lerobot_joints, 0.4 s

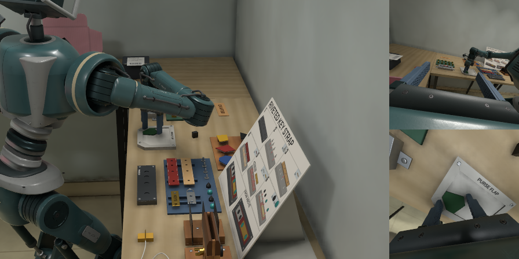R joints 64 32 -75 108 -110 97 72, 406 -99 23, -1 1 -100, 0 -100 -1, 57. L joints -20 39 60 117 131 -85 132, 307 377 264, 55 -83 -7, -83 -56 3, 110. Torso joints 320. Base. Camera -1019 -1356 882, 73 55 -41, 60 -80 1
{"right_j1.pos": 64.0, "right_j2.pos": 32.1, "right_j3.pos": -74.7, "right_j4.pos": 108.3, "right_j5.pos": -110.0, "right_j6.pos": 97.2, "right_j7.pos": 72.1, "right_grip.pos": 52, "left_j1.pos": -20.5, "left_j2.pos": 39.3, "left_j3.pos": 60.5, "left_j4.pos": 117.1, "left_j5.pos": 131.2, "left_j6.pos": -84.9, "left_j7.pos": 132.2, "left_grip.pos": 100, "t1.pos": 319.9, "forward.pos": 0.0, "left.pos": 0.0, "turn_left.pos": 0.0}

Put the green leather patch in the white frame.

{"right_j1.pos": 64.8, "right_j2.pos": 32.0, "right_j3.pos": -74.6, "right_j4.pos": 108.7, "right_j5.pos": -109.4, "right_j6.pos": 98.5, "right_j7.pos": 72.5, "right_grip.pos": 51, "left_j1.pos": -20.5, "left_j2.pos": 39.3, "left_j3.pos": 60.5, "left_j4.pos": 117.2, "left_j5.pos": 131.2, "left_j6.pos": -84.9, "left_j7.pos": 132.3, "left_grip.pos": 100, "t1.pos": 319.8, "forward.pos": 0.0, "left.pos": 0.0, "turn_left.pos": 0.0}
